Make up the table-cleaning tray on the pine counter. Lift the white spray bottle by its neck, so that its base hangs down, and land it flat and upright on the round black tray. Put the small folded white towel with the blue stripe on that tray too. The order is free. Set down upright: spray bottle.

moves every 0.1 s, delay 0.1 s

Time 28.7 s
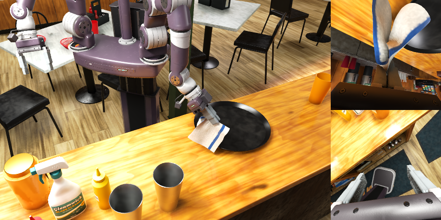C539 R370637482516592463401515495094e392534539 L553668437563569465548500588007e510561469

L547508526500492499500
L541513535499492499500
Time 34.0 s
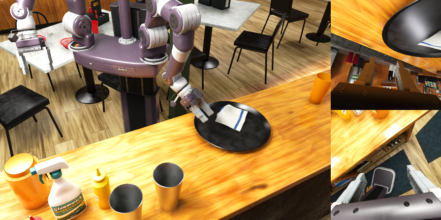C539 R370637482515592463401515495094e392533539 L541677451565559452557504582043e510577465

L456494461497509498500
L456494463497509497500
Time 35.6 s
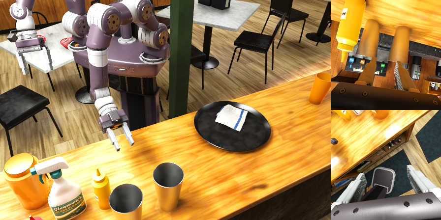C539 R370637482515592463401515495094e391533538 L460666403544543421587503550043e449576464

L446494482498508498500
L447494483498508498500
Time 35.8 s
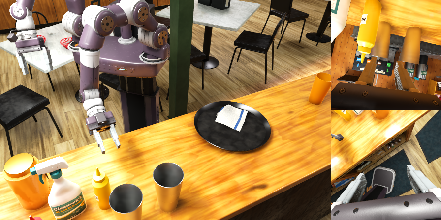C539 R370637482515592463401515495094e391533538 L448665399540541418589503545043e444578466

L447494484498508498500
L447495483497508499500
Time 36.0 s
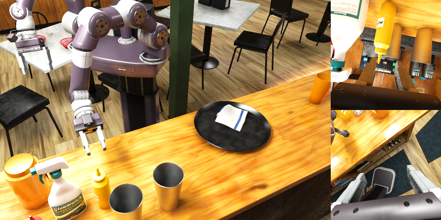C539 R370637482515592463401515495094e391533539 L434663395535539415592501539043e438581467

L447495482497509499500
L453496479498508498500
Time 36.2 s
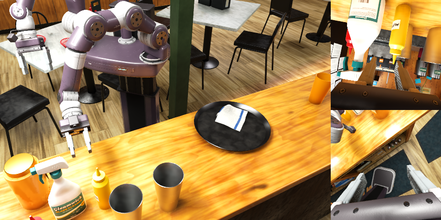C539 R370637482515592463401515495094e392533539 L422662392531537412594501534043e434585468

L461498475498507498500
L479500476498506499500
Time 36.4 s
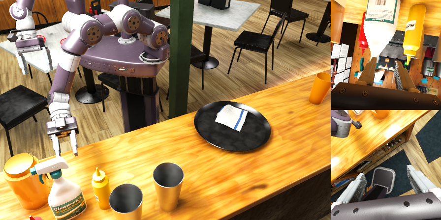C539 R370637482515592463401515495094e392533539 L413661387528536411596500529043e431589467

L496502480499505499500
L503502487
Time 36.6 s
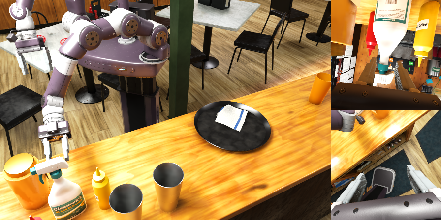C539 R370637482516592463401515495094e392533539 L411662382525535410596500526043e432591466

L504501495
hold
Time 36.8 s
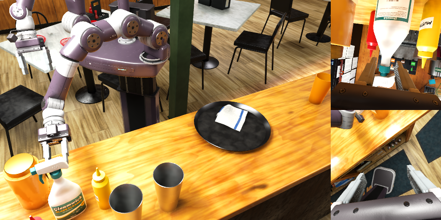C539 R370637482516592463401515495094e392533539 L411662381524535409597499525043e432592465

hold
hold
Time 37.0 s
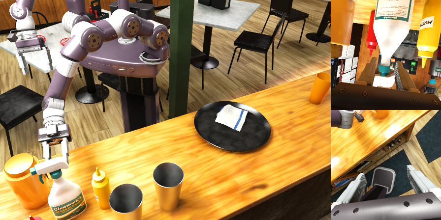C539 R370637482516592463401515495094e392533539 L411662381524535409597499525043e432592465

hold
L503501501
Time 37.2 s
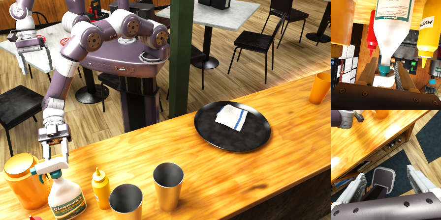C539 R370637482516592463401515495094e392533539 L411662381524535409597499525043e432592465

L504501501
hold
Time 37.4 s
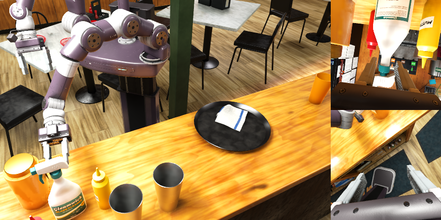C539 R370637482516592463401515495094e391533539 L412662381524534409597499525043e432592465

L502500501
hold
hold
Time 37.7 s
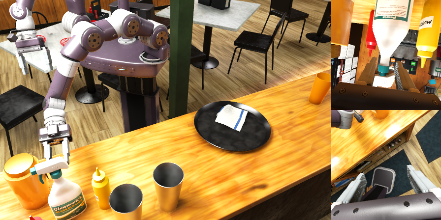C539 R370637482516592463401515495094e392533539 L412662381524534409597499525043e432591465

L503502496
L506504490
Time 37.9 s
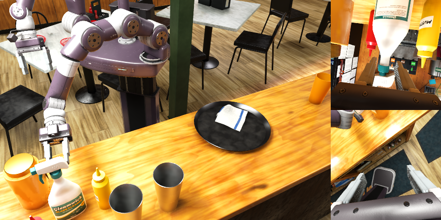C539 R370637482516592463401515495094e391533539 L412662381524534409597499525043e432591465

L507504484
L508504481
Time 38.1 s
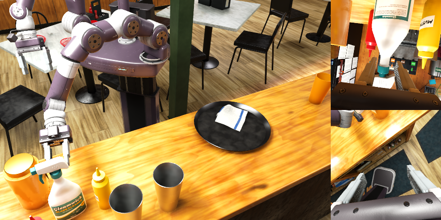C539 R370637482516592463401515495094e391533539 L413662379524534409597499525043e433592463

L507503482
L507501483
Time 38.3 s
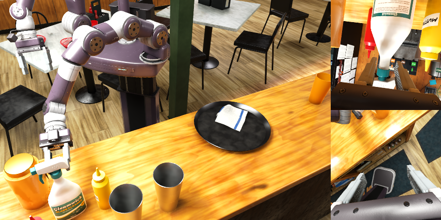C539 R370637482516592463401515495094e392533539 L414663374524534409597499526043e435595460

L505499486
L505501489
